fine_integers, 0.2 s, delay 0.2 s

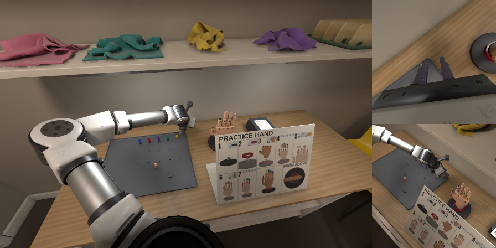R 811 -110 109, 54 -26 -80, -41 -91 1, 30. Base. Camera 252 -13 630, 73 -12 -67, -16 -99 0
81085,-11009,10942,27859,-5972,9262,2986,0,0,0

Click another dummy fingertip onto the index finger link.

83673,-7187,6998,28598,-3983,9525,2986,-9,4,0
